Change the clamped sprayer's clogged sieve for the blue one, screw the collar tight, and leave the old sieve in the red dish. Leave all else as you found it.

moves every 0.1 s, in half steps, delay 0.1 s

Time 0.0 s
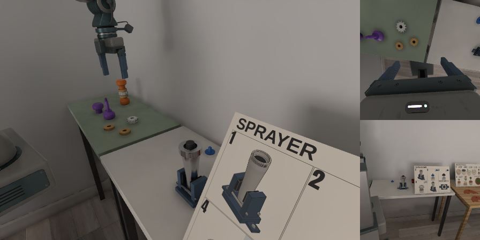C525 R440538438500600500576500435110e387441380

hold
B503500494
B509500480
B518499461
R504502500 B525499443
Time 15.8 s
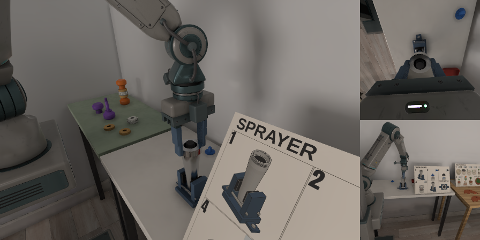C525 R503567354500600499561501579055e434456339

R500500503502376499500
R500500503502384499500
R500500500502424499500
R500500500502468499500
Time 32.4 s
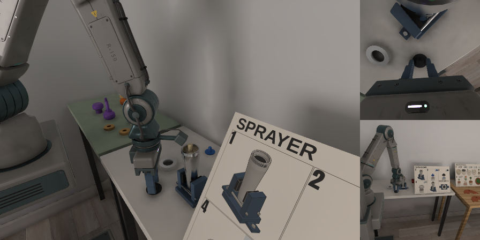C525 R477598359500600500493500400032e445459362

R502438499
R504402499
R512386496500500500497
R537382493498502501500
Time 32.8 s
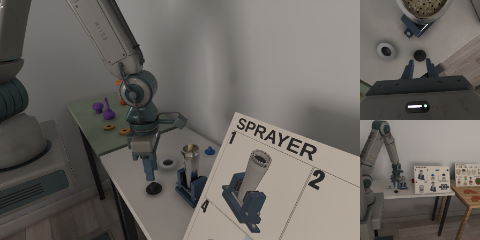C525 R478579359501600500493500400029e431449363

R560390488
R582408484
R595426480
R589452482
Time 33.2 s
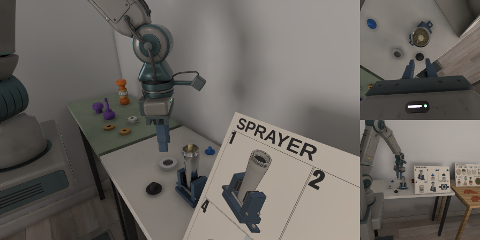C525 R495561355500600500492500400029e426447364

R572476486
R544506492500502500500e534518485
R521528495e528516487
R506534498
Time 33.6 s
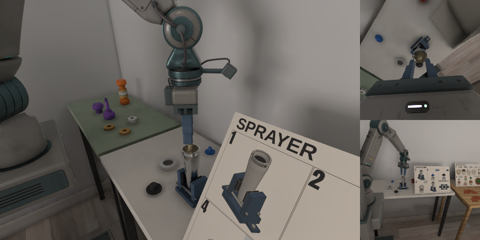C525 R503562353499600500491500400029e433450362

R501528502
R500514503
hold
hold
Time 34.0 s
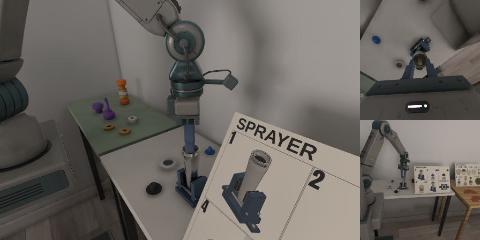C525 R503565354500600500491500400029e435452362

hold
R500500500502500499478
hold
R499500498500500500500
hold
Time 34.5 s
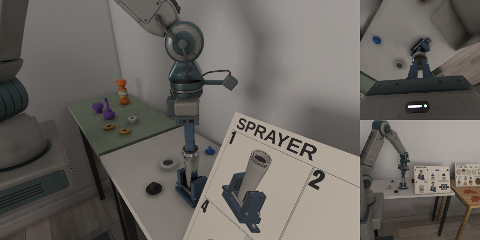C525 R503565354500600500491500400011e435452362

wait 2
R500484500
R506468501
R528460504
R556466508
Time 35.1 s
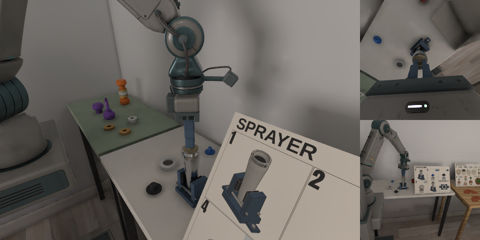C525 R504560354500600500491500400011e434451362

R594480510500502500500
R620494508
R632514500
R630532488500502500500
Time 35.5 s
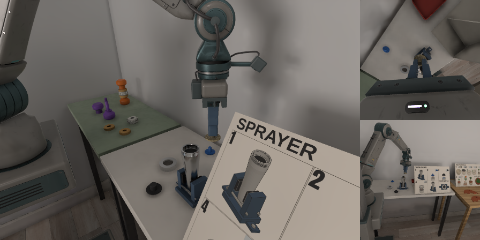C525 R523557356499600500491500400011e448461362

R621552472
R612568459500502497500
R598580447500502497500
R583584444
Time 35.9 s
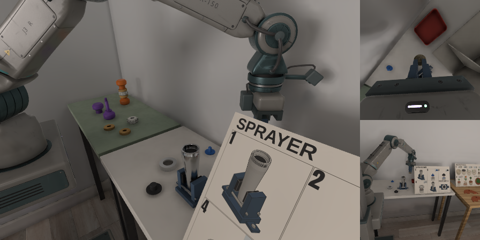C525 R547568350499600500490500401011e467484358

R561574455
R539558469500502497500
R518530484
hold
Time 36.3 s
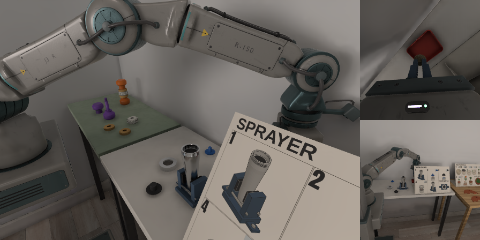C525 R558582342500600500488500401011e474501355

R503500500
hold
hold
R499532498
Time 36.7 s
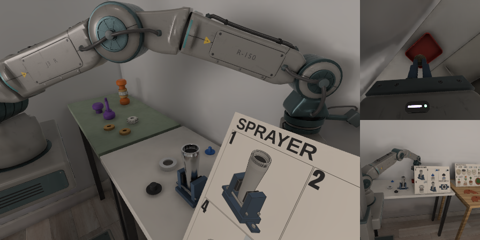C525 R559582342500600500488500401011e474502355

R499562496
R499574496
R502556499500500500500
R498538501
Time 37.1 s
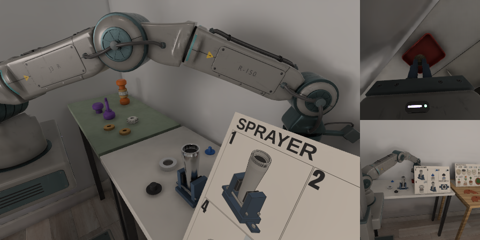C525 R559593341500600500488500401011e476508354

R500524500
R500512500
hold
hold
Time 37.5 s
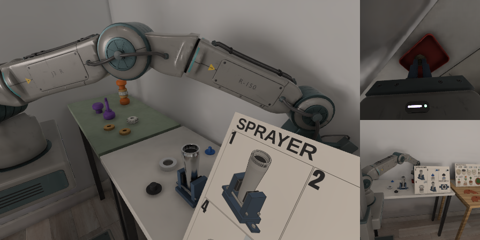C525 R559597341500600500488500401011e477510354

R500500500
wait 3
R500500500500500500513
hold
hold
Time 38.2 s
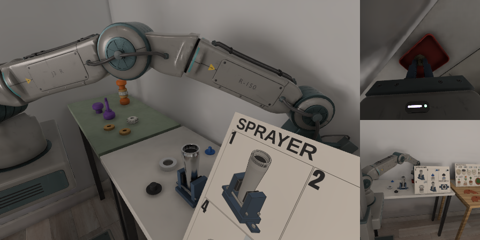C525 R559597341500600500488500401024e477510354

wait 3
R498484504500498500500
R492468513500496500500
R477466539500490500500
R457476567498486501510
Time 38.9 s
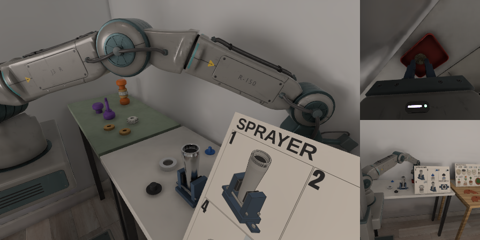C525 R557592344500600500491500400024e475503356

R442482593498482501500
R433482607500480500500
R427486614500480500500
R427486616501480502500
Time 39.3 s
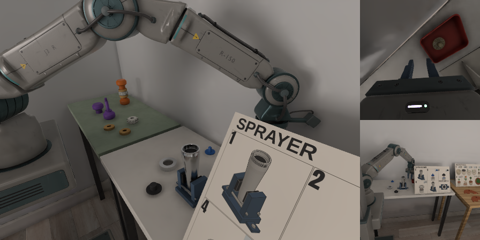C525 R544589365500600500505500400034e468486366

R425488618501480502500
R427490616500480500500
R428494611500480500500
R433496604500480500500
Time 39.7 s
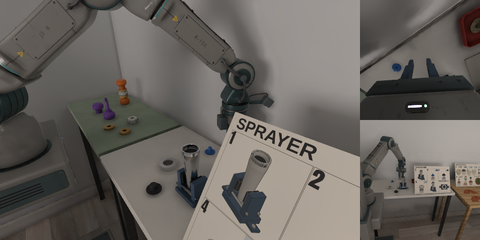C525 R531587385501600500517500401034e461475377

R448502584501484502500
R462506560501488502500
R481506531
hold
